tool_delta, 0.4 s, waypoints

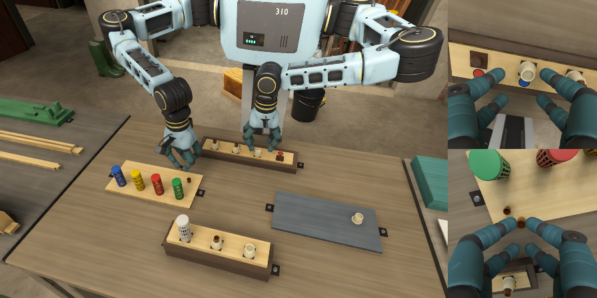R -118 534 505, 0 100 -1, -89 1 46, 9, tips 19 -14 131, 19 12 131, -19 11 130, -19 -11 130. L 110 538 584, 0 100 0, -100 0 7, 40, tips 19 28 131, 19 -28 131, -19 -26 131, -19 26 131. Base. Camera 598, -1 69 72, 100 1 0

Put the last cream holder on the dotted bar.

R379388478500500500491t500502499i500498500m500500500r500500500 L592389485500500500501t500500500i500499500m500499500r500501500 B500500500
